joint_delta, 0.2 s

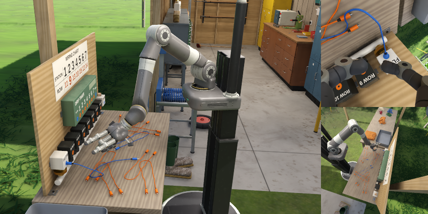R joints -24 50 10 112 51 -39 -58, 656 296 179, 71 11 -70, 40 75 53, 21, tips 0 -23 158, 30 125 157, 0 21 160, -30 124 157. Torso joints 944. Base. Camera 590 1739 1005, -15 -91 -38, -99 15 3

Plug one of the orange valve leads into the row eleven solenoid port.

R412500456516728456474501t500500500i500500500m500501500r500500500 B500500500
